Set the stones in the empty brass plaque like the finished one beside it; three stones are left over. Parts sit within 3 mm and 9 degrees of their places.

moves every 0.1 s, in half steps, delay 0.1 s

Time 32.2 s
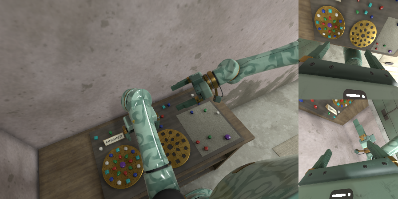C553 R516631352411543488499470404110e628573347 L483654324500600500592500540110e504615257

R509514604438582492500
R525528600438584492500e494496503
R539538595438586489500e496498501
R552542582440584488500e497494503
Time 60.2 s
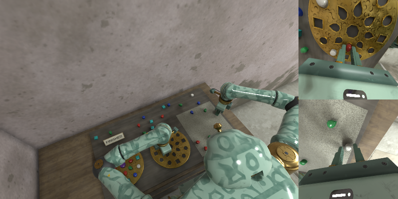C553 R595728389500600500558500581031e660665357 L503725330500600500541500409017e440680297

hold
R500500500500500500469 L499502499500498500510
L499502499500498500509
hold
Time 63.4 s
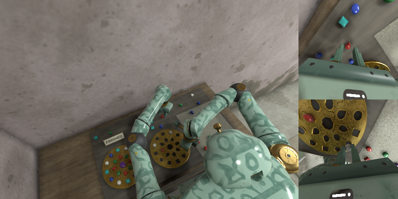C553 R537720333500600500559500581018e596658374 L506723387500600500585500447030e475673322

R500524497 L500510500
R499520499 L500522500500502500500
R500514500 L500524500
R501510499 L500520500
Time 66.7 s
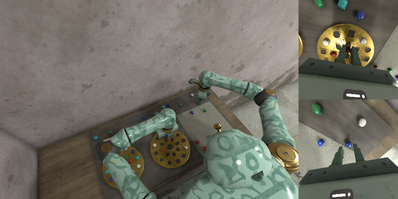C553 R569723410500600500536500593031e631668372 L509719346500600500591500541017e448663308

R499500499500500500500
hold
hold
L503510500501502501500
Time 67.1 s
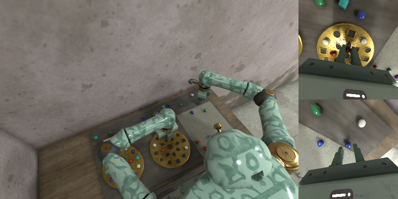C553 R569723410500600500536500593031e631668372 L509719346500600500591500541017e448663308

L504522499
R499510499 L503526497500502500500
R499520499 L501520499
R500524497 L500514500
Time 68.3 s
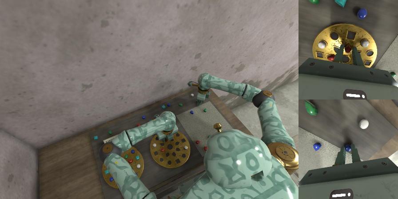C553 R569729410500600500536500593018e630671372 L510725346500600500592500540026e449667308

R500496497 L500496500
R501480499 L500482500
R499466496500498500500 L494468500500500500505
R490468474500496500500 L469470499500502500500
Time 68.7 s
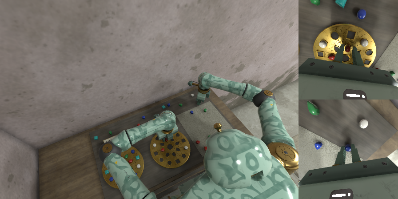C553 R569725410500600500536500593018e631669372 L509722346500600500592500540031e448664308

R479478448500494500500 L439480502500504500500
R471486425500494500500 L411490504500504500500
R466486414500494500500 L397492504500504500500e448510442
R465488407500492500500e491498503 L390494502500504500500e451514439
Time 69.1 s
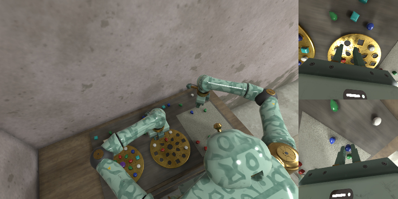C553 R564722398500600501532499595018e632667372 L496719347500600500593500538031e442663302

R464492405497492500500 L388496503500504500500
R464494405497492500500 L387496505500504500500
R464492405499492499500 L387494505500504503500
R462492404500492500500 L388494503500504503500
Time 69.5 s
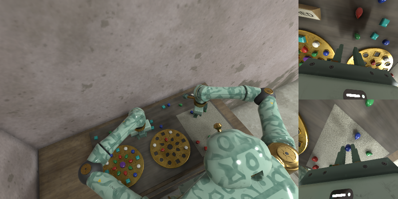C553 R556720377500600501526499596018e628666373 L469718348501600500594500534031e431666287

R464494405499492501500 L389494505501504501500
R464496405497494500500 L387498505500504500500
R462496407497494500500 L387498505
R462496407500492500500 L387498505501504501500
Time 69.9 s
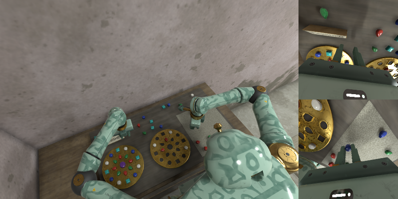C553 R547719358500600500522500598018e618663375 L446718350501600500595499532031e427666280

R464496405500492500500 L389498505501504501500
R465498407499492501500 L389498505500504503500
R464498405497492500500e418498494 L388498506500504503500
R465500410499492499500 L394504506501504501500
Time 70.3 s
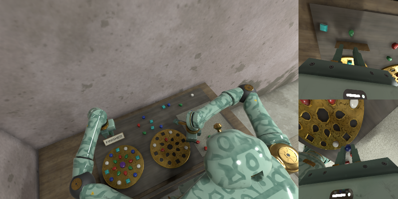C553 R539719338500600500516500599018e602661375 L422717351501600500596500529031e427667279

R466502414500494500500 L404514505501504501500
R473504430499494501500 L422522504500504503500
R481506447499492501500 L445524505500504503500
R491504473 L473516503
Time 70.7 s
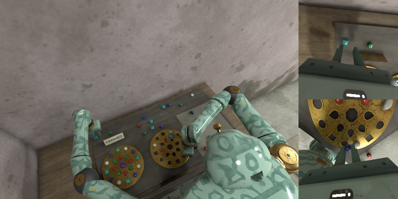C553 R533720324500600500511500599018e587660372 L405721352501600500597499526031e430669284

hold
L501498501
hold
hold
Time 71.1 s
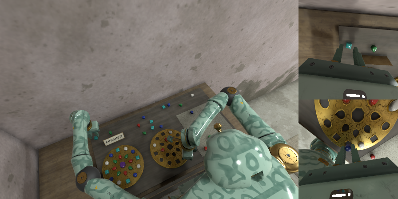C553 R533720323500600500510500599018e586660372 L404722352500600500597500526031e430669285

hold
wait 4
R499510499
R499520499 L503500500
R500524497 L503510500
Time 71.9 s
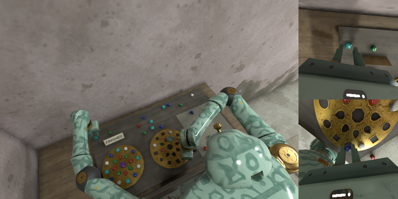C553 R533722323500600500510500599018e586662371 L404722352500600500597500526031e430669285

R501520499 L503522500
R501514499 L501524499
R500508500 L501520499
L501512499
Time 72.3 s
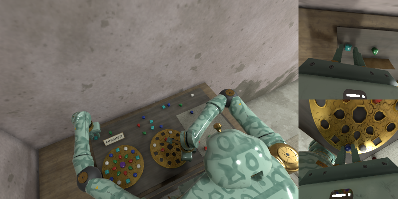C553 R533725323500600500510500599018e586665371 L404727352500600500597500526031e430672285

hold
hold
R501500499500500500510 L500498497500500500469
R501500499500500500509
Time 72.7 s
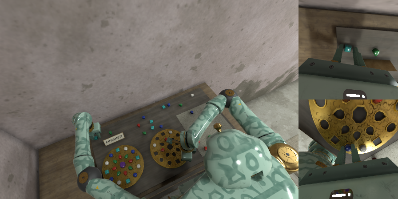C553 R533725323500600500510500599020e586665371 L404728352500600500597500526026e430672285

L500498500
hold
R500496500 L501494499
R500482500e500494500 L501480499
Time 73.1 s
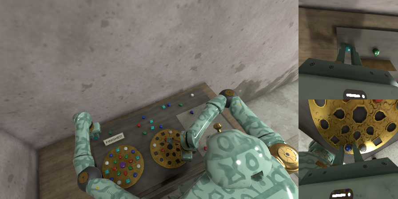C553 R533725323500600500510500599027e586665371 L404727352500600500597500526018e430672285

R501468501500502500509 L504464499500502500500
R502470517500514500500 L523452492500514500500
R503482538500526500500 L546448485500526500500
R504490557500534500500 L572456477500532500500
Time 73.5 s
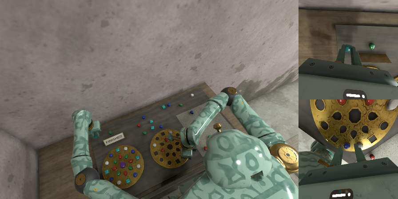C553 R533720327500600500519500598036e589661372 L409719351499600500599501516018e428669281

R503494568500536500500 L592470472499532499500
R505496572500534500500 L602490468499532499500
R505498572500534500500 L604500468500532497500
R505498572500534500500e539504507 L609504467500532497500
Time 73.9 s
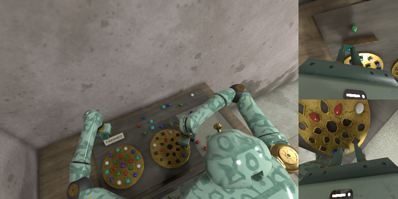C553 R534720341500600499543500590036e598659374 L428715345499600501600501493018e425668273

R505498572501534501500 L609504467497532497500
R505500572501534501500 L609504467497534497500
R503500574501534499500 L609502467499534499500
R503500574501534499500 L610502466499532499500
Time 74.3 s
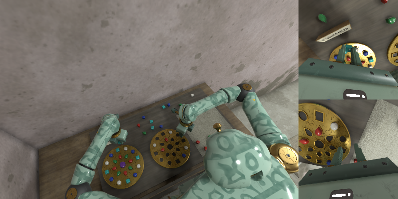C553 R535720357500600500564500577036e605659375 L450716338499600500595501470018e424668271

R505500572500534500500 L609502467499532499500
R505500572501534501500 L607502468500532497500
R505500572501534501500 L609502467500534497500
R503500574500534500500 L609502467499534499500
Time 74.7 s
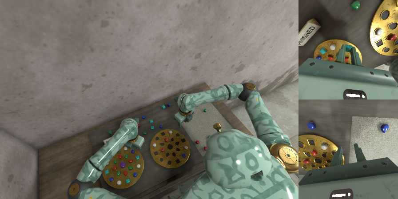C553 R536720372500600500581500558036e608659375 L472716331500600501586500449018e426669276

R505502572500534500500 L609504467499534499500
R505502572501534499500 L610504468499532499500
R503504571503534500500 L607502468500532500500e539508568
R503504571501534501500 L606500467500532500500
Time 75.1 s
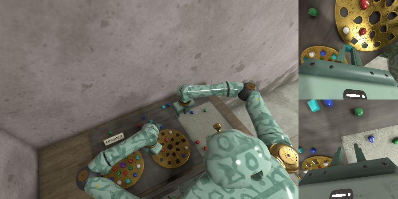C553 R537721388501600500593500536036e608659375 L494717325499600500572501430018e432669289

R505504569500534500500 L606502467499532499500
R505506569500534500500 L604502468499532499500
R502506567501534501500 L599504471500534497500
R504508554501534501500 L580504474500534497500
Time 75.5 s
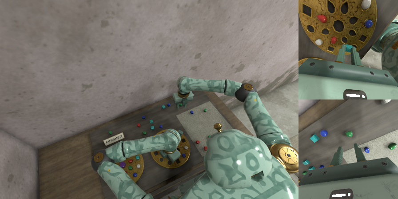C553 R538722400500600499599500515036e605659375 L513718319499600500556500417018e442669301

R502508537503532500500 L559504481500530500500e550516541
R498506518501520499500 L531504490500518500500e529514522
R500500506
R500498500
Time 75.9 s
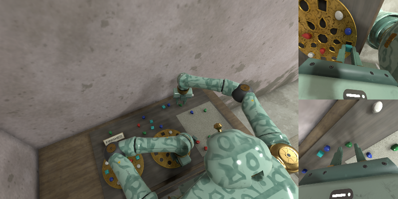C553 R538723407501600500600499497036e602660375 L523719315500600500541500409018e452671310

R501498499501500501500
hold
hold
R499498499
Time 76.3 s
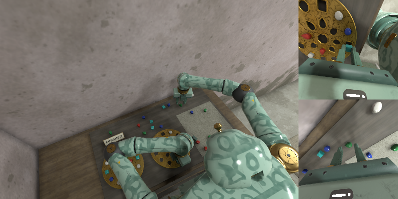C553 R539723407500600500600500497036e603660375 L523719316500600500541500409018e452671310

hold
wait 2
L499500499
hold
hold
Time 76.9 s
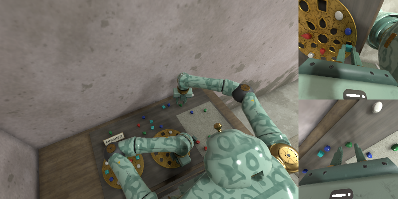C553 R538723407500600500600500497036e603660375 L523719316500600500541500409018e452672310

hold
L501510499500502500500
R501502499 L503520497500504500500
R501512499 L503524497
R503522500 L501520499
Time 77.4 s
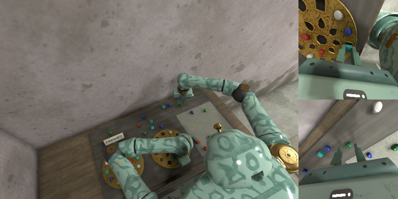C553 R538724407500600500600500497036e603661375 L523722315500600500540500408018e452675310

R503524500 L500514500
R500520500500498500500 L500510500
R500512500
hold
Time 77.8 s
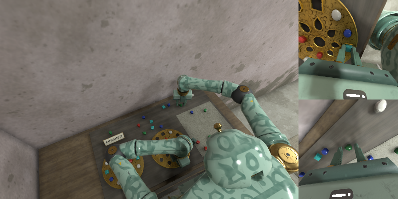C553 R539729408500600500600500498036e602663375 L523725315500600500540500408018e452677309

hold
R500498497500500500464 L500502497500500500510
L500502497500500500509
hold
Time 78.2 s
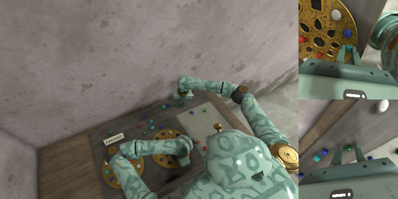C553 R539729407500600500600500498023e602663375 L523725315500600500539500408028e452677309

hold
R500494500 L500494500
R500480500 L500480500
R499466496500498500500 L496468501500500500510
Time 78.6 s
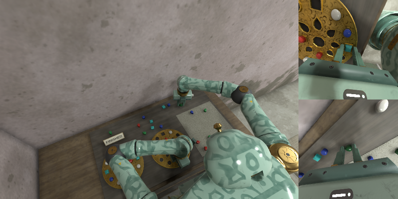C553 R539727408500600500600500498023e602663375 L523723315500600500540500408027e452675309

R492468474500484500500 L474470510500498500500e475482485
R488476451500470500500 L445478524500496500500e455494463
R478484430500462500500 L418486535500496500500e438502443
R475488417500460500500 L402490542500496500500
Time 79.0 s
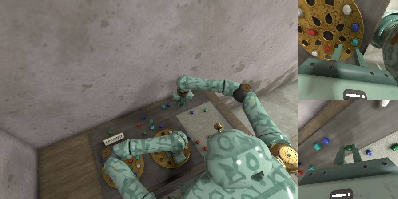C553 R537722401500600500599500512023e603660375 L516719319500600500541500409037e447673306

R472490411500460500500 L398492543500496500500
R472490411500460500500 L398494543501494501500
R472492411499460499500 L397494545501494501500
R473492410499460499500 L395494546e472508450
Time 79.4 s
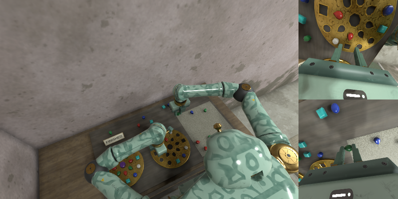C553 R530720381500600500590500543023e601659375 L492717330501600500545500411037e433673289

R472494408500460500500 L395496546501496501500
R473494410500462500500 L397498545501494501500
R473494410500462500500e463506493 L398496546501494501500
R472494411499460501500 L397496547501494501500
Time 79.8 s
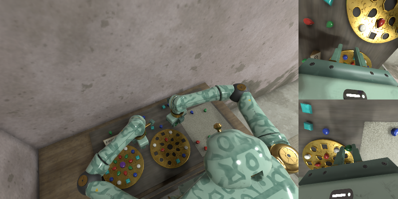C553 R524719362500600501574499567023e595658374 L470717339501600500548499412037e429674281

R473498413497460500500 L398498546
R475498411499460499500 L395498546500496503500
R473498410500462500500 L397500545501494501500
R472498411500462500500 L398500546501494501500
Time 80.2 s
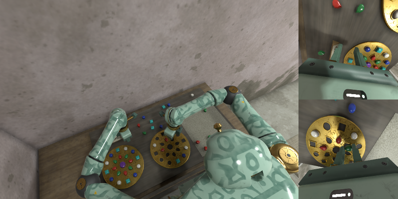C553 R517719344500600500552500585023e584659371 L448716349501600500551499414037e429675281

R473498413500460500500 L401502546501496501500
R474500420499460501500 L408502545501496501500e520508536
R480504434499462501500 L427504536501494501500
R486506453500464500500 L447506525
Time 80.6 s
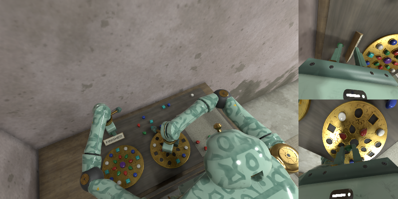C553 R512719328500600500526500597023e573660366 L429717357502600499554499416037e432676287

R494504473500476500500 L471504516501498504500
hold
hold
hold
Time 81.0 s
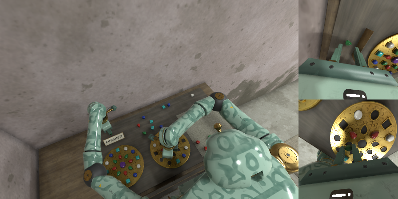C553 R511720324500600500515500599023e570661365 L425718359500600500555500416037e434676289

hold
hold
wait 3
R501512499500498500500e501518501 L503518497
R503522500500496500500 L503534497
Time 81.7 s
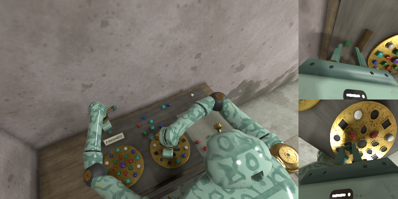C553 R511720325500600500515500599023e571662365 L425718360500600500555500416037e434677289

R503526500 L501538499
R500520500 L501528499
R500514497 L501522499
R499508499 L501518499
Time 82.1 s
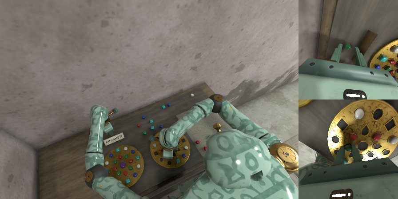C553 R511725325500600500514500599023e571666365 L426726359500600500555500416037e434680288

L500512500
hold
hold
R503500500500500500510 L501498499500502500463
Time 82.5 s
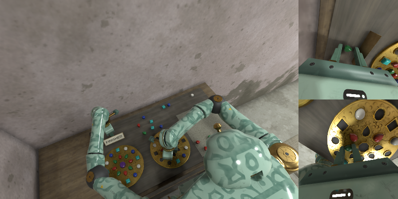C553 R511726325500600500514500599023e571667365 L426728359500600500555500416037e435681288

hold
hold
hold
R499496499 L500494500
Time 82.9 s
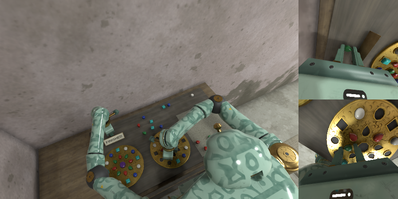C553 R511726325500600500514500599033e571667365 L426728359500600500554500416024e435681288

R500482497 L500480500
R504468502501500501504 L503464497500498500500
R519468520501504501500 L513444493500492500500
R538480541500506500500 L530436491500486500500
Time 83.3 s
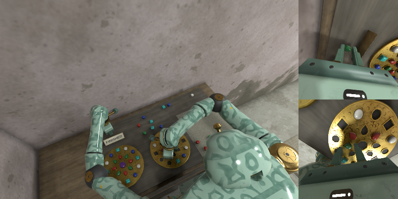C553 R512721326500600500515500599037e573663366 L426721359500600500556500417024e433678288

R556490560500508500500e571498532 L563456485500484500500
R566494570500508500500e587504534 L594484475499482499500
R568498573500510500500e591504530 L610498468499482499500
R570498575500510500500e594502524 L613500466500482497500
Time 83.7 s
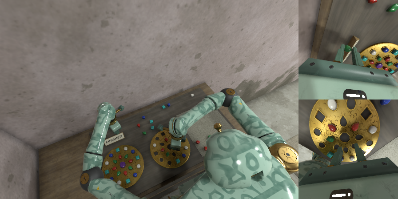C553 R525720340499600500521500598037e590663373 L443716354499600500566501425024e431675285

R570498575501508499500e590502517 L613502468500484497500
R570498575501508499500e590504512 L613504468499484499500
R568500576500508497500 L613504468499482499500
R568502576499510499500 L614502467499482499500
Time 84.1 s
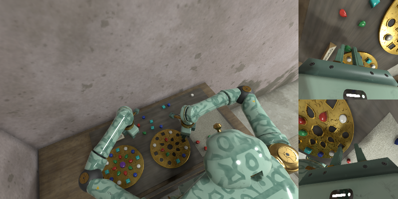C553 R538720353500600500526500597037e605664375 L463716349499600501573501432024e431674285

R568500573500510500500 L613502468499482499500
R570502575503508500500 L613502468499482499500
R568502573501508499500 L613504468499484499500
R567502574501508499500 L613504468500484497500e538494552
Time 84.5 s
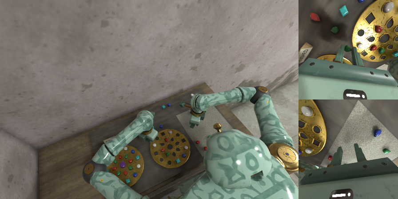C553 R554720371500600500533500594037e627665373 L489717341499600500582501443024e436670294

R567504574501510499500 L611502470500482497500e548494557
R570504575500510500500 L613502468499482499500
R567506572500508500500 L611502470500484500500
R563508567501508499500 L603504472501484499500
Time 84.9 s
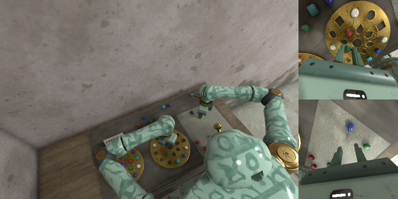C553 R569721386500600499539501592037e639666369 L512718335499600500589501454024e447667306

R550508557501508499500 L583506477501482499500
R537508539503508500500 L560506482500484497500
R519504520503506500500 L533504488499490499500
hold
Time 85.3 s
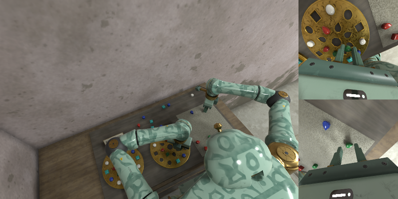C553 R577723395500600500544500590037e644667367 L526719331500600500593500464024e456665314

R500500500500500500500
R499500499 L500498500
Le500508500
hold
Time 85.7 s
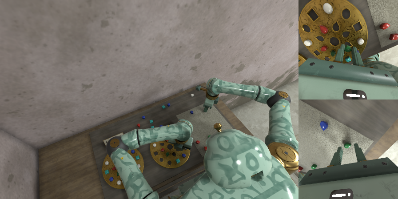C553 R577723395500600500544500590037e644667367 L526719331500600500593500464024e456666314

hold
hold
hold
L500512500
R500500497 L499522499500502500500
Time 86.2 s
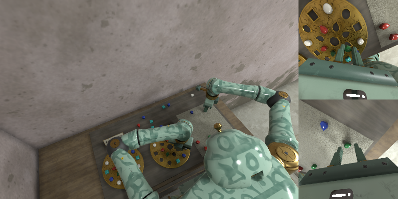C553 R577723395500600500544500590037e644667367 L526719331500600500593500464024e456666314

R500510497500502500500 L499524499
R497520497500504500500 L500520500
R499524499500504500500 L500516500
R499520499 L500510500
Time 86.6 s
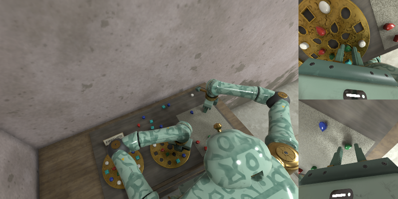C553 R577727395500600500545500589037e643669367 L526724331500600500593500463024e456671313

R501510499
hold
hold
R500498500500500500463 L500500497500500500510
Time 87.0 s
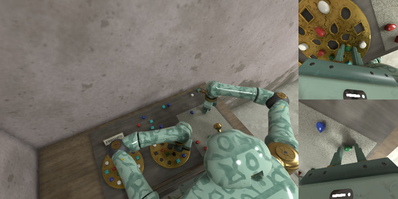C553 R577728395500600500546500589037e644669367 L526725331500600500593500463024e456671313

L500500497500500500509
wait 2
R500496497 L500496500
R500482497 L500482500
R496468496 L497468503
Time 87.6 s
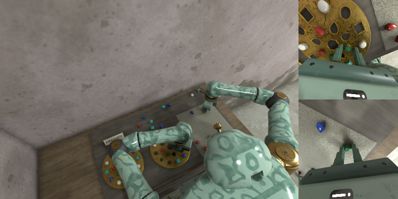C553 R577728395500600500546500589024e644669367 L525725331500600500593500463033e456670313

R479466481500498500500 L482468519501496501500
R460476463 L465480538500492500500e481494488
R441484448500496500500 L446490556500492500500e474506481
R429486438500496500500 L437496567500492500500e475508479
